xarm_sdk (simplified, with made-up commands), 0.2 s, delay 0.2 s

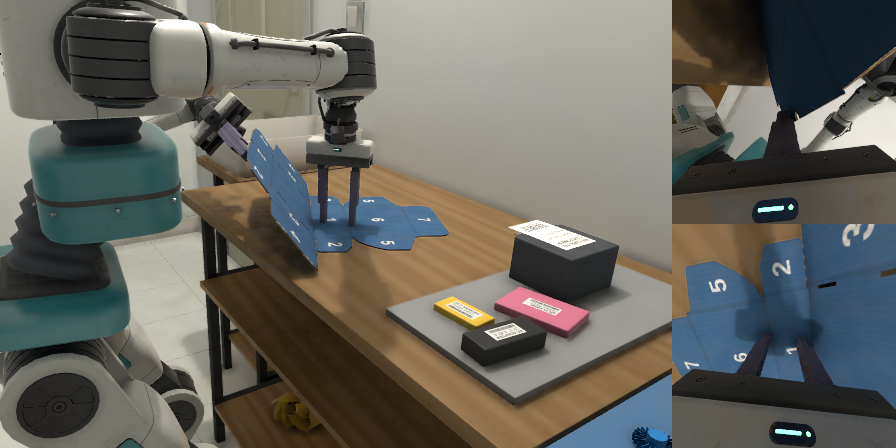R 483 86 795, 0 0 -100, -77 63 0, 50. L 303 135 937, 8 -97 -25, 70 -12 71, 0. Base. Camera -17 -884 1189, 43 83 -35, 89 -45 3
right.set_servo_cartesian([483.3, 86.2, 795.0, 179.9, 0.2, -129.3])
right.set_gripper_position(330)
left.set_servo_cartesian([303.1, 135.3, 936.6, 109.1, 41.4, 17.9])
left.set_gripper_position(0)
base.move(0.0, 0.0, 0.0)

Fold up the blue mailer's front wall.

right.set_servo_cartesian([480.0, 84.8, 793.5, 180.1, -0.2, -132.8])
right.set_gripper_position(331)
left.set_servo_cartesian([246.4, 157.4, 859.4, 114.4, 39.0, 26.2])
left.set_gripper_position(2)
